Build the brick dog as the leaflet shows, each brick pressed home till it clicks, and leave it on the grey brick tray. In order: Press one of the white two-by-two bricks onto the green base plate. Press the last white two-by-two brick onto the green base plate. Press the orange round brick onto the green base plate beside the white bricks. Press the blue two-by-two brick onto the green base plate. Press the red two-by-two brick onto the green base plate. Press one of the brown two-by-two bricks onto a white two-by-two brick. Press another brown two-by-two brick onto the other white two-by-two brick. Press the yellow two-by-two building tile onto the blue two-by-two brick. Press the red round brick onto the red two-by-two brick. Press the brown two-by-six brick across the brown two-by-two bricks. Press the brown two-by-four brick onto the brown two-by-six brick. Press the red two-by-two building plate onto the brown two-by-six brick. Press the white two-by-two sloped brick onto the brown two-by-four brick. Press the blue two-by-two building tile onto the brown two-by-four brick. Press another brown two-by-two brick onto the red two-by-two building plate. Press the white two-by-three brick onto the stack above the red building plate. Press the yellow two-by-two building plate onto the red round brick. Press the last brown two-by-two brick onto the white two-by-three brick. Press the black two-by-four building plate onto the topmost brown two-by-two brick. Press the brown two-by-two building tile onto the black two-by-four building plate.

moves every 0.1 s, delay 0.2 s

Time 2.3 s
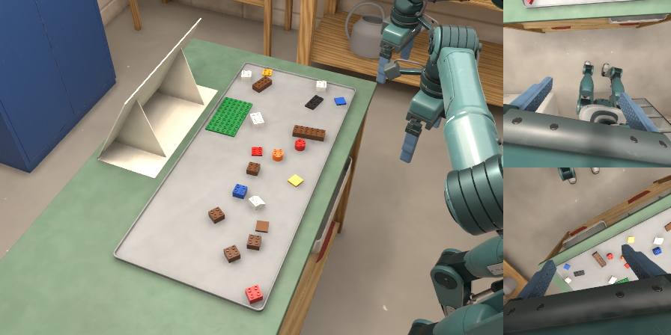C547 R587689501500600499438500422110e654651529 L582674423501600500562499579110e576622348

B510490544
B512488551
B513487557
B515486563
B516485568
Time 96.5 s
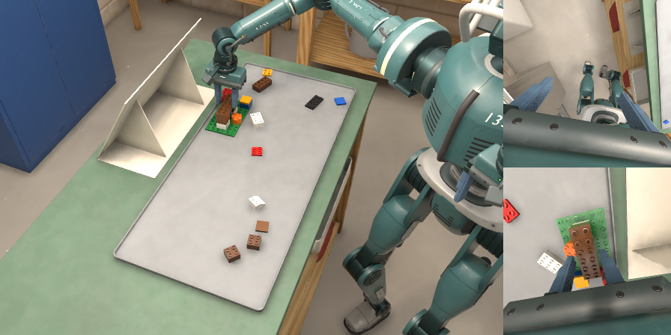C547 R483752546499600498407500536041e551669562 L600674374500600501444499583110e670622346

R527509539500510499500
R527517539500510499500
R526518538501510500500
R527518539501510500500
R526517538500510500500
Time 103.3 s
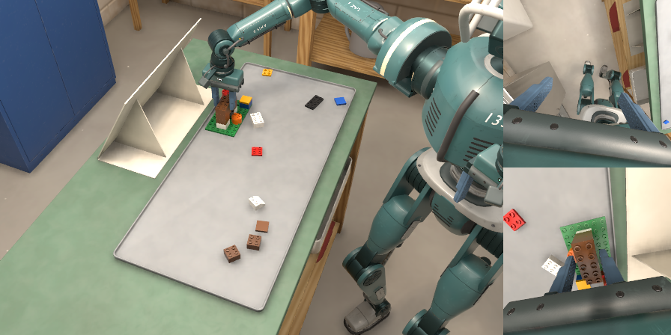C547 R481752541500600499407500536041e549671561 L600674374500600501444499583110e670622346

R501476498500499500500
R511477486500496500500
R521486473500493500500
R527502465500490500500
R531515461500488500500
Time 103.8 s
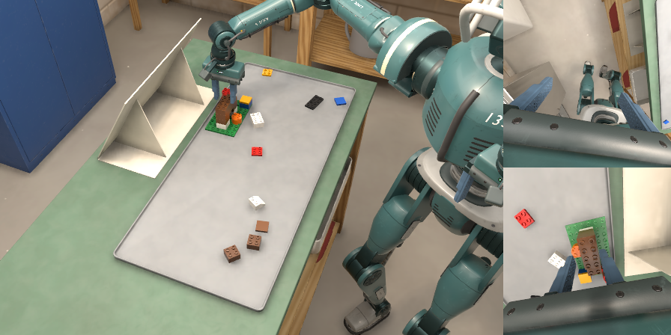C547 R483745538500600499406500533041e551668562 L600674374500600501444499583110e670622346

R532522459500487499500
R530524461500488500500
R527527465500489500500
R522526472500490500500
R514523481500493500500
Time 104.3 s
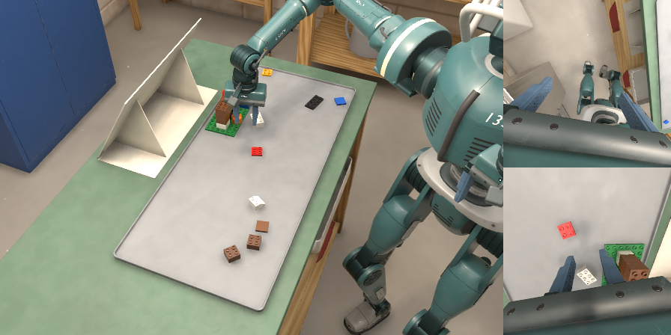C547 R499752518500600500401500513041e552667562 L600674374500600501444499583110e670622346

R507519491500496500500
R502510497
hold
hold
R500506501
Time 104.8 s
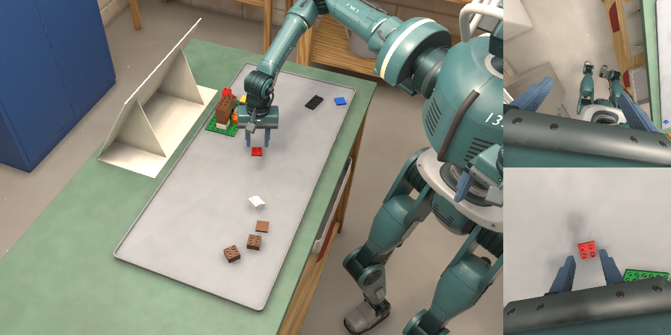C547 R506762510500600500400500502041e548672560 L600674374500600501444499583110e670622346

R499512502500501500500
R499515501
R500513500
R500510500
R500507500
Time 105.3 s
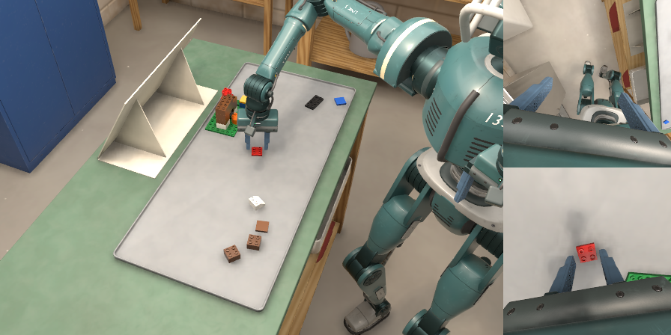C547 R506766510500600500400500503041e547673560 L600674374500600501444499583110e670622346

R500504500
hold
hold
R500500500499500500460
hold
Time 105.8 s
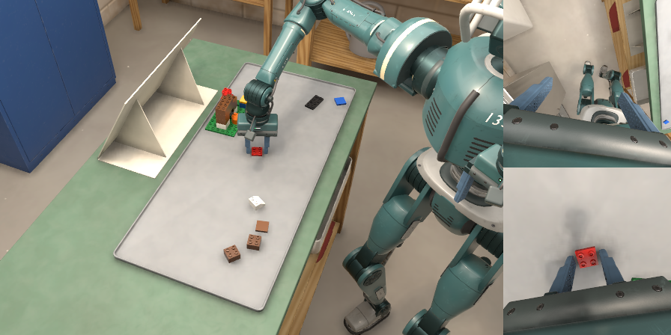C547 R506770510500600500400500503041e546675559 L600674374500600501444499583110e670622346

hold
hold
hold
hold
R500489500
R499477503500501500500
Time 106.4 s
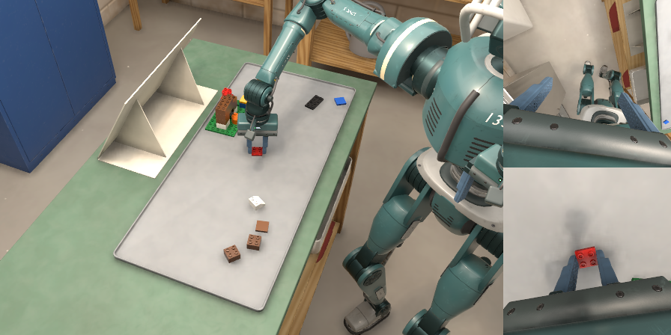C547 R506770510500600500400500503031e546675559 L600674374500600501444499583110e670622346

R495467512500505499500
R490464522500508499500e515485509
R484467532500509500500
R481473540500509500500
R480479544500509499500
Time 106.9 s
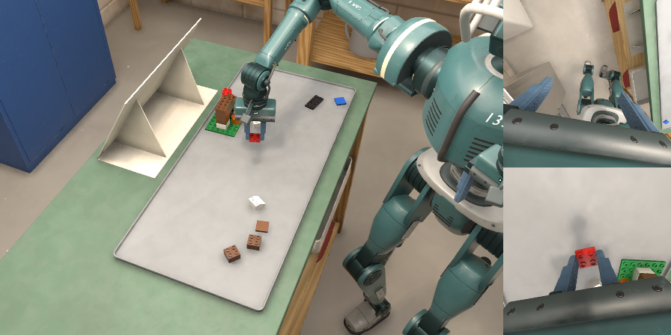C547 R503757515500600500400500509031e551668562 L600674374500600501444499583110e670622346

R479482545500509500500
R479484545500509500500
R478485546500509500500
R481490541500508500500
R484497534501506500500
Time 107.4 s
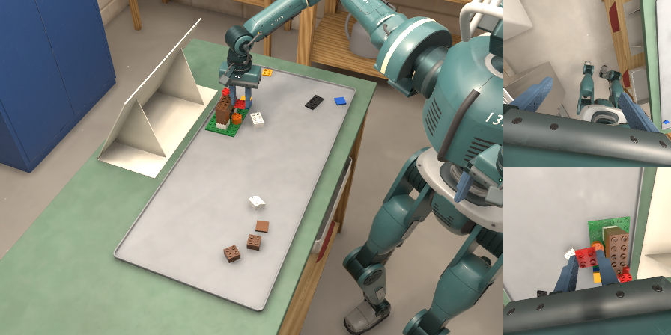C547 R492745538500600499403501526031e557663565 L600674374500600501444499583110e670622346

R490506520501503500500
R496511508
R499509501
hold
hold
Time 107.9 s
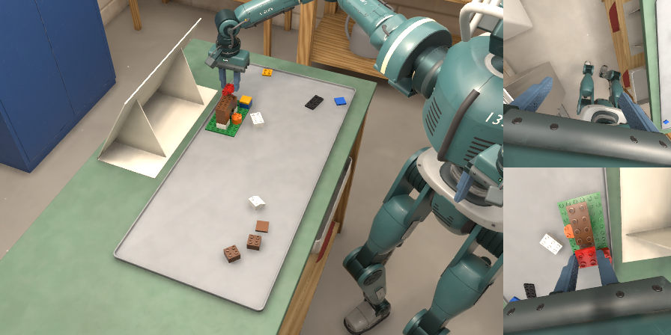C547 R485745552501600499406501534031e555665564 L600674374500600501444499583110e670622346

hold
R500501501500501500500
R500503501
R500507500
R500510499
R500509499
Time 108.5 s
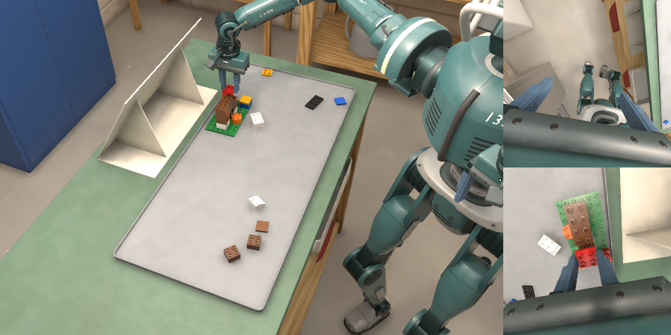C547 R485746553500600499406501535031e555665564 L600674374500600501444499583110e670622346

R500506499
R500506499
R500507500
R500506500
R500504500
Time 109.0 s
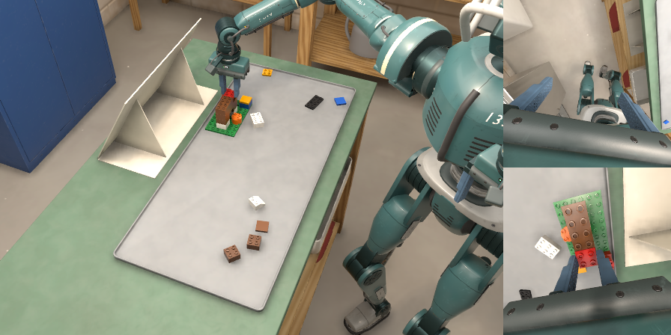C547 R485750552500600499406501535031e553666563 L600674374500600501444499583110e670622346

R500502500
R500503500
R500505500
R500507500
R500510500
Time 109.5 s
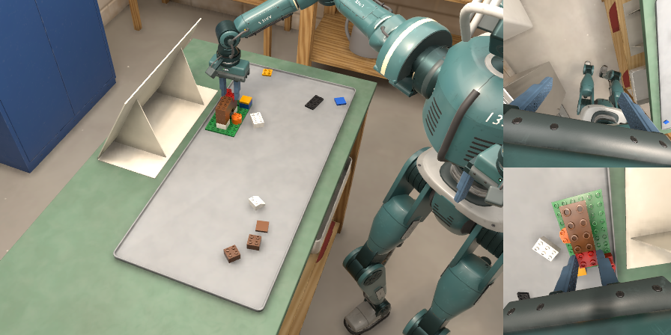C547 R485753552500600499406500535031e553667563 L600674374500600501444499583110e670622346

R500512500
R500510500
hold
hold
R500505500
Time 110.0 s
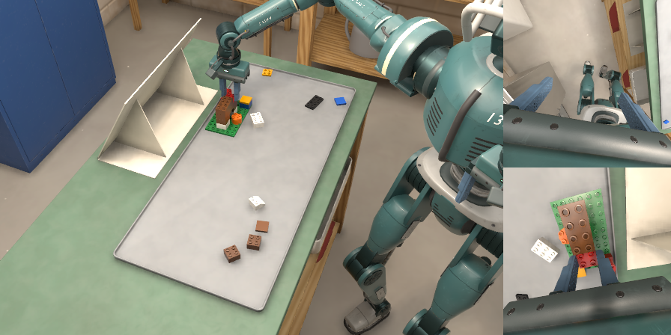C547 R485754552500600499406500535031e552667563 L601674374500600501444499583110e670622346

R500501500500500500510
R500500500
hold
hold
R500497500
R500487500
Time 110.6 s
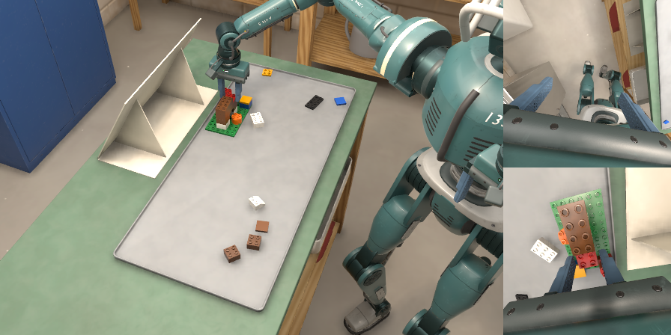C547 R485754552500600499406500535041e553667563 L600674374500600501444499583110e670622346

R501475497
R504473483500503500500
R507479466500506500500
R509492453500508500500e499504500
R511504448500509499500
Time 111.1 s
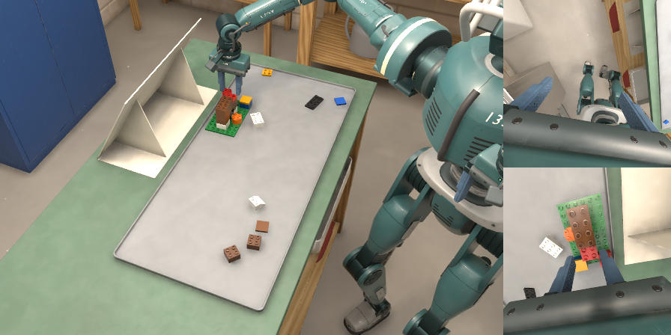C547 R486745549500600499407500537041e555664564 L600674374500600501444499583110e670622346

R512510446500510499500
R512512446500511500500
R512512445500511500500
R512511446500510500500
R511511446499510500500
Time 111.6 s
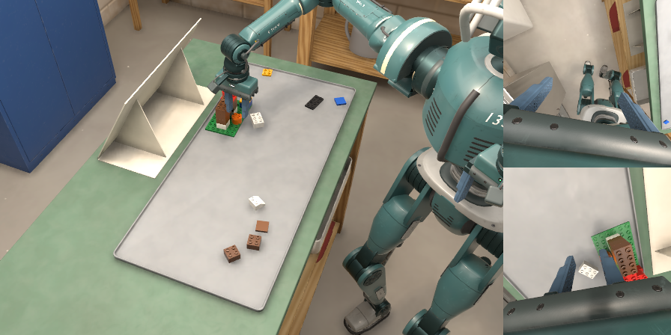C547 R492746522500600500415500552041e551668562 L600674374500600501444499583110e670622346

R512512445499510500500
R512512446500510500500
R511511446500511500500
R511511446500511500500
R511512447500510500500
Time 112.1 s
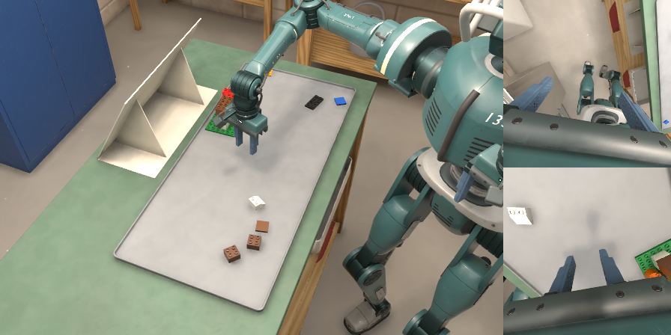C547 R499753493500600500426500567041e540681553 L600674374500600501444499583110e670622346

R511513451500509500500e480523467
R509513458499508500500
R506512470499506500500
R505511481500504500500
R502507492
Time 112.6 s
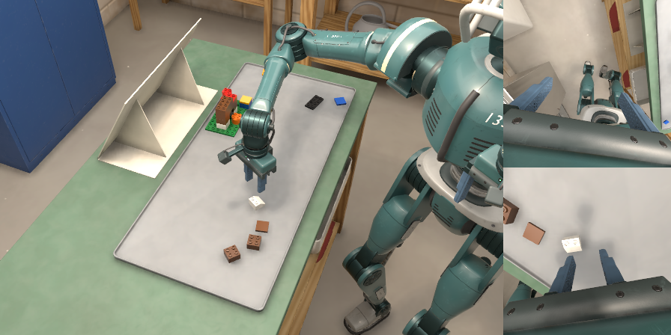C547 R504759466500600500439500579041e529695537 L600674374500600501444499583110e670622346

hold
R500500500
hold
R500501500
R500505500
R500510500500501500500
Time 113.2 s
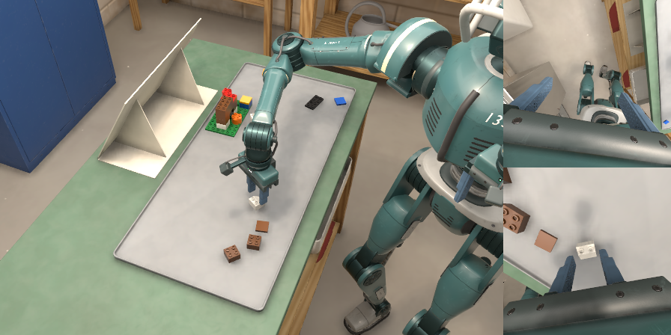C547 R506762461500600500442500581041e527698532 L600674374500600501444499583110e670622346

R501511500
R501511500
R500508500
R500506500
hold
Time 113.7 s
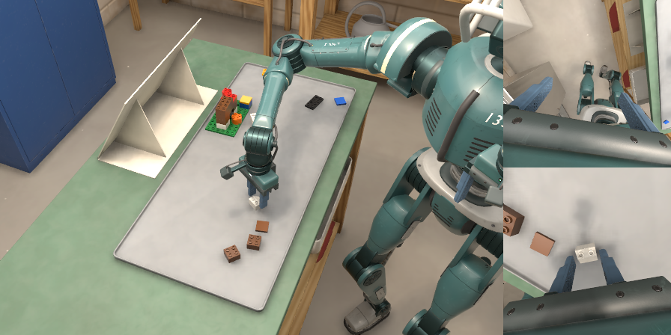C547 R506767461500600500443500582041e528700532 L600674374500600501444499583110e670622346

hold
R500500500500500500460
hold
hold
hold
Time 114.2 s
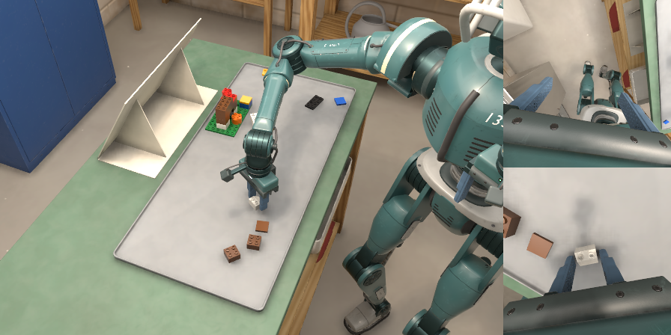C547 R506768461500600500443500582040e528700532 L600674374500600501444499583110e670622346

hold
hold
R498492506500499500500
R495484514500497500500
R490481529500494500500
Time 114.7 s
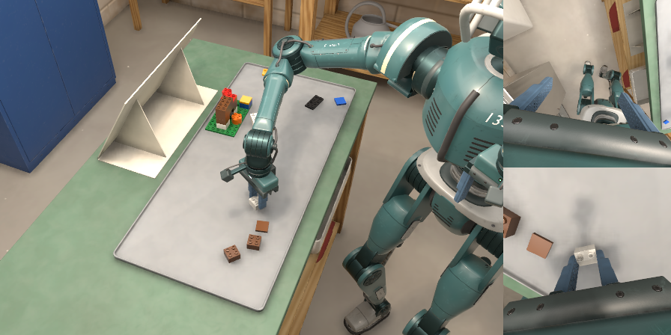C547 R506768461500600500442500582031e528700532 L600674374500600501444499583110e670622346

R486482542500491500500
R484482548500489500500
R484483549500488500500
R484483550500489500500
R483482550500489500500
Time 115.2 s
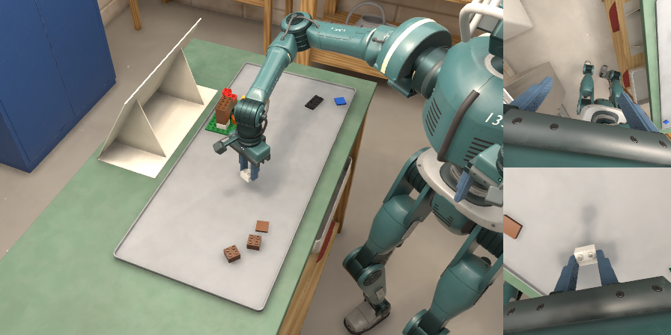C547 R499758481500600500431500572031e533690544 L600674374500600501444499583110e670622346

R483482551501488499500
R484483549501488499500
R484482550501489500500
R484482550500489500500
R483483550500488500500
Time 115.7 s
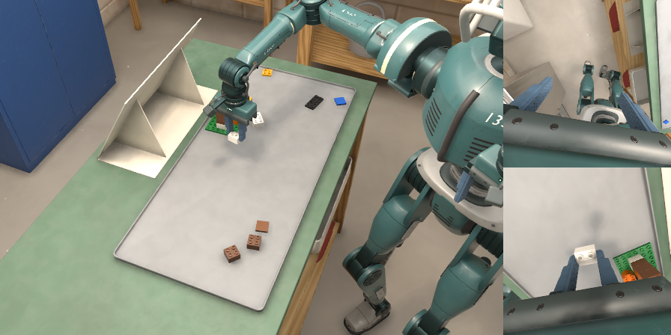C547 R490748508501600500417501556031e543677556 L600674374500600501444499583110e670622346

R483485549500488500500
R485489546501489500500
R488495538501491500500
R492505523
R496512510
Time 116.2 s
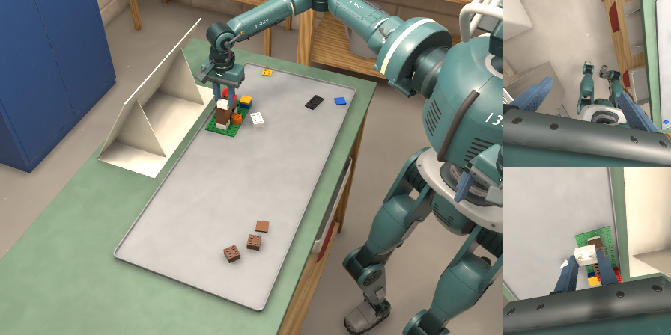C547 R481741533501600500407501538031e549670561 L600674374500600501444499583110e670622346

R499510502
hold
hold
hold
R500503499499499500500
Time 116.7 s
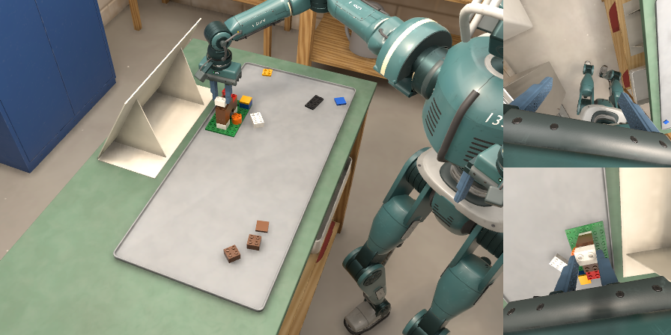C547 R480744538501600500407500536031e549671561 L600674374500600501444499583110e670622346

R500505499
R501505499
R501504499
R500503500
R499503500
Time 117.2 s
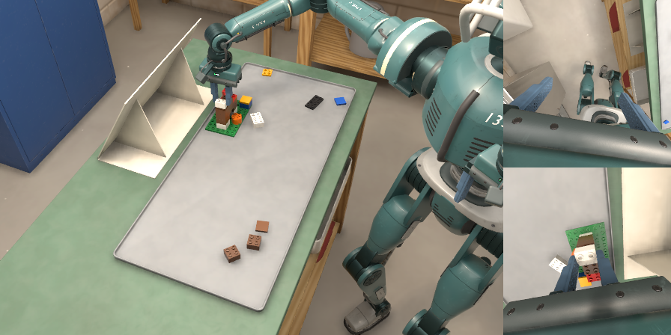C547 R480746537501600499406501535031e548671561 L600674374500600501444499583110e670622346

R500505500
R500508500
R500510500
R500512500
R500510500
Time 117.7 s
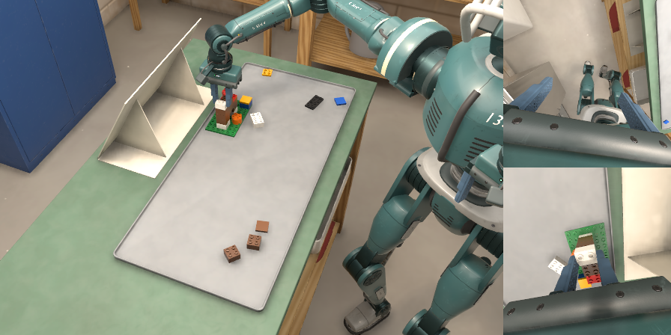C547 R480747537500600499406500535031e548671560 L601674374500600501444499583110e670622346

hold
hold
R500505500
R500501500500500500510
R500500500
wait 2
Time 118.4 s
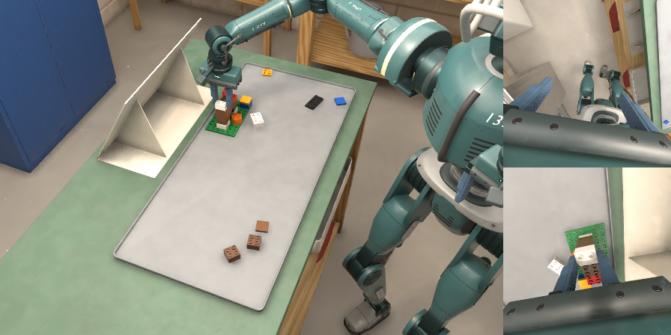C547 R480748537500600499406500535037e548671560 L600674374500600501444499583110e670623346

R500498500
R500488500
R504478501500501500500
R520480506500505500500
R537489512500510500500e532474515
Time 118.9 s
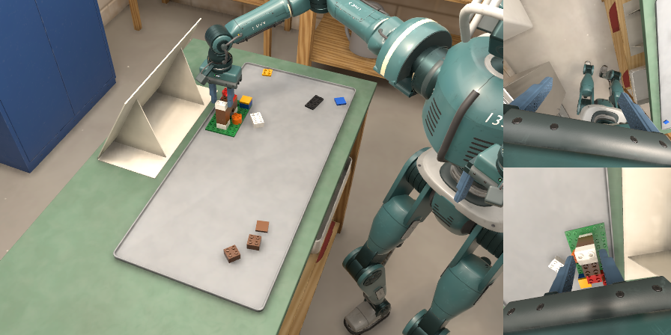C547 R480745537500600499406500535041e549671561 L600674374500600501444499583110e670622346

R547499515500514499500
R550506515499515499500
R551510515500515500500
R551510515500515500500
R550509515500516499500e536478503
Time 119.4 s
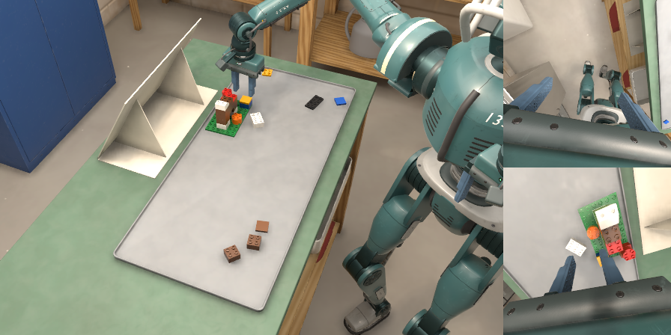C547 R499741543500600499414500552041e564657567 L600674374500600501444499583110e670622346

R550509516499516499500
R550510516499515500500
R550510515500515500500
R549509515500515499500e530484495
R549509515500515499500e530487495
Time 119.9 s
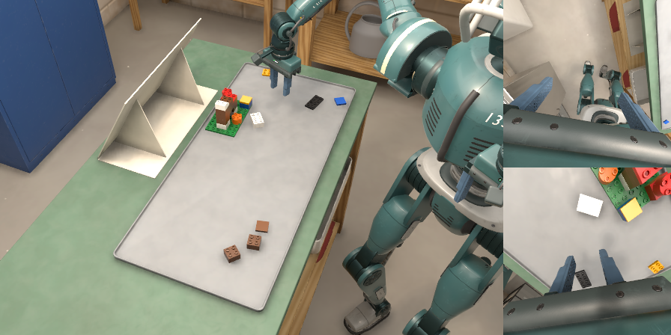C547 R526746552499600499433500574041e583645568 L600674374500600501444499583110e670622346

R549509515500515500500e529488493
R549510515500515500500
R549511514500515499500e512483489
R549512514500515499500e496479488
R542514513500514499500e484484492
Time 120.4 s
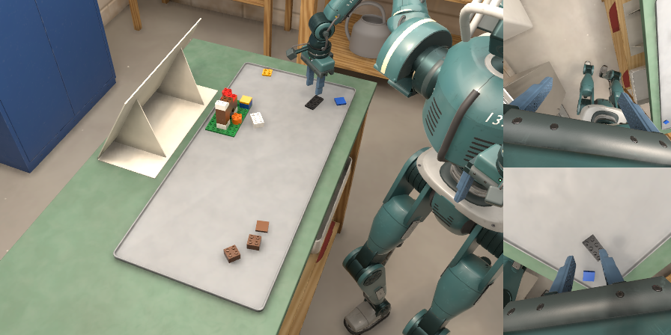C547 R552751560499600499457500590041e599637564 L600674374500600501444499583110e670622346

R534517511500512500500e477493497
R522517507500508500500e473501501
R512515504500505499500
R504509501
hold
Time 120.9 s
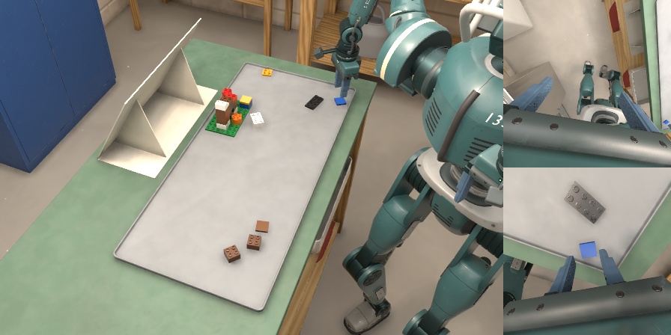C547 R573759566499600500479500598041e591631561 L600674374500600501444499583110e670622346

hold
hold
R500506500500501500500
R500513501500502500500e467508501
R500516500e456511499
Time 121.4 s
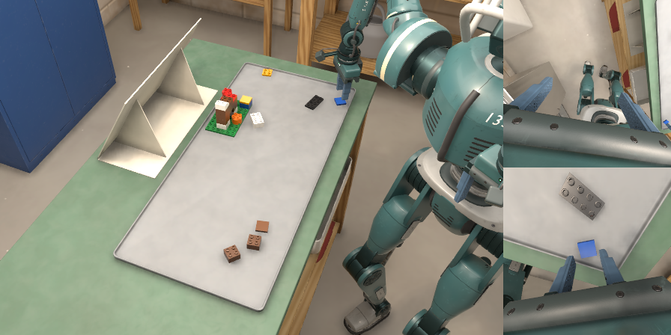C547 R574761567500600500481500598041e588633562 L600674374500600501444499583110e670622346

R500515500500501500500e458513498
R500511500e470512498
R501508499e480509499
Re491505499
hold
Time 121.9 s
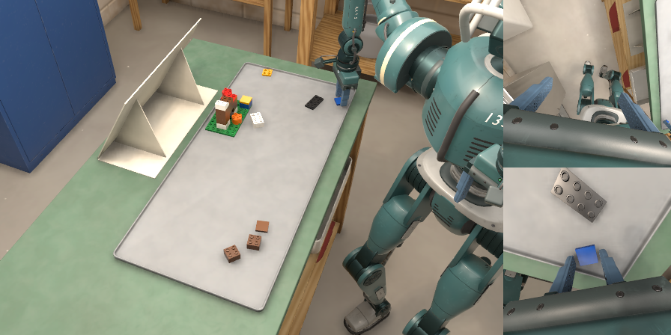C547 R574768567500600500483500599041e570639562 L600674374500600501444499583110e670622346

hold
R500500500500500500460
hold
hold
hold
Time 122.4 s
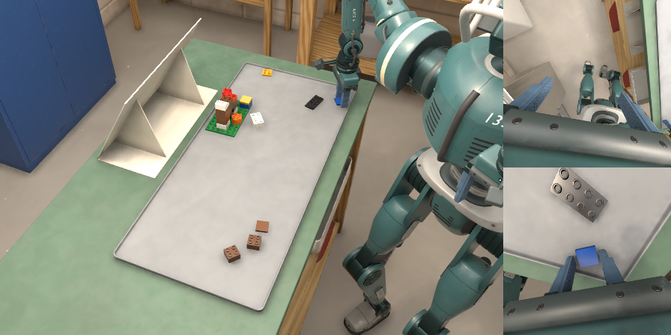C547 R574769567500600500483500599037e567640561 L600674374500600501444499583110e670622346

hold
hold
R494493499500498500500
R485485497500495500500
R471482494500491500500e523484498
R458483490500486500500e510490497
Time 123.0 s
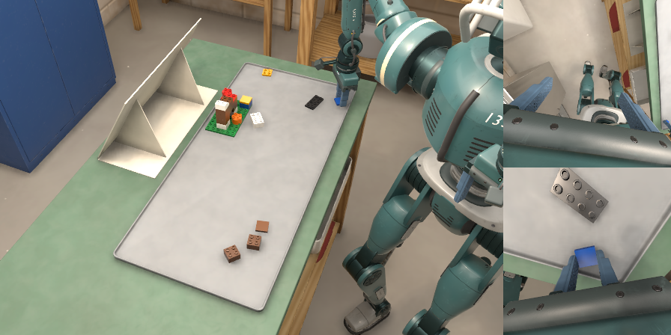C547 R573768567500600500482500598031e569638562 L600674374500600501444499583110e670622346

R450484488500483500500
R447484488500482501500
R447484488500483501500
R448484488500483500500
R447484488500483500500
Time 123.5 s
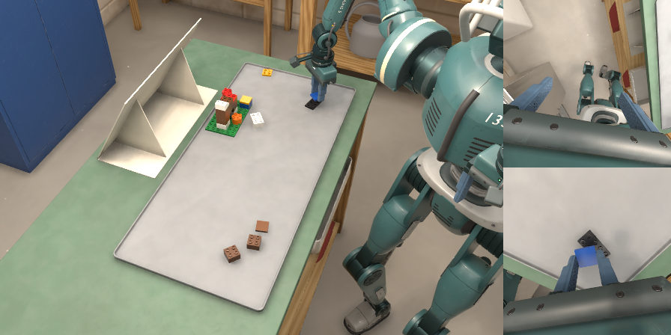C547 R551759561500600500457500590031e577634561 L600674374500600501444499583110e670622346

R447484488500483500500
R449484488500483501500
R449484488500483501500e486519505
R448484488500483500500
R447484488500483500500
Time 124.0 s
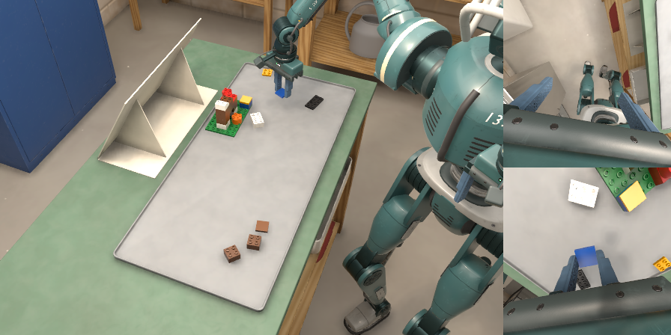C547 R523750554500600500431500573031e572639563 L600674374500600501444499583110e670622346

R448485488500483500500
R449485488500483501500
R453486489500484501500
R460489491500487501500
R474498494500492500500
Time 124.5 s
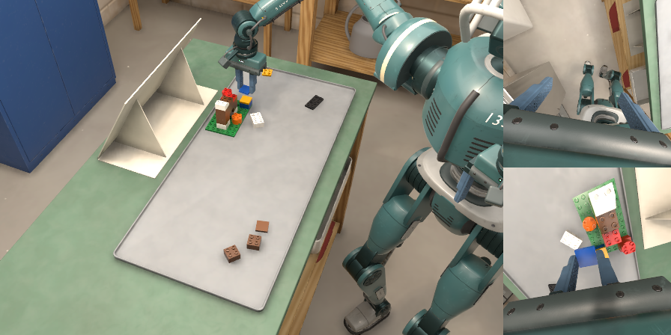C547 R495742548501600499412501547031e559652563 L600674374500600501444499583110e670622346

R488506498
R496507500
R499503500500500501500
hold
hold
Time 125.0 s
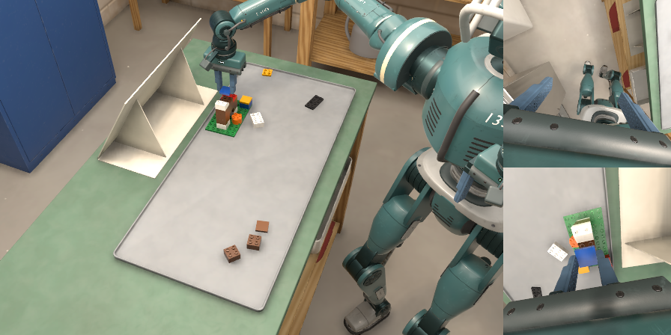C547 R483741545501600499406501535031e552662562 L600674374500600501444499583110e670622346

R500503500
R500507500
R500510500
R500509500
R500508500
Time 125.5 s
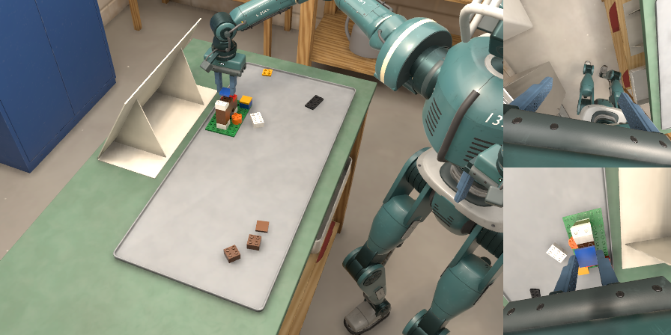C547 R483742545500600499406500535031e552662562 L600674374500600501444499583110e670622346

R500508500
R500507500
R500504500
R500503500
R500503500
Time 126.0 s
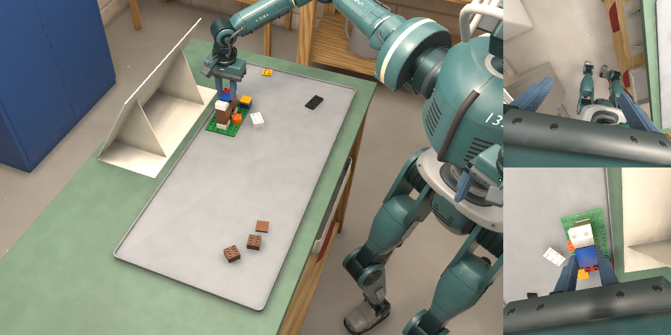C547 R483747545500600499406500535031e551664561 L600674374500600501444499583110e670622346

R500505500
R500507500
R500509500
R500511500
R500509500
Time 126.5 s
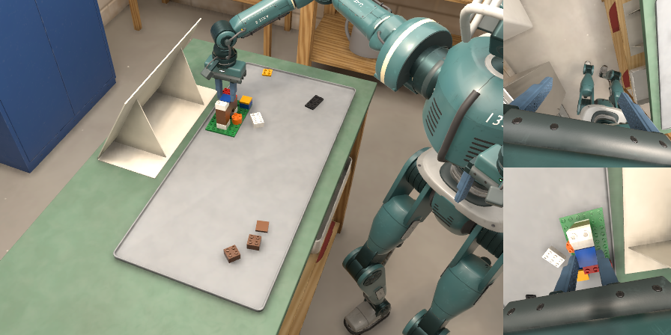C547 R483748545500600499406500535031e550665561 L601674374500600501444499583110e670622346

hold
hold
R500505500
R500501500500499500510
R500500500
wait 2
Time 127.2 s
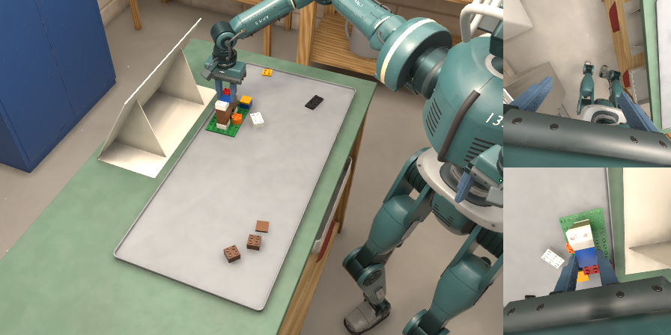C547 R483749545500600499406500535031e550665561 L601674374500600501444499583110e670623346

R500497500
R500488500
R500477498
R502473486
R505476472500499500500
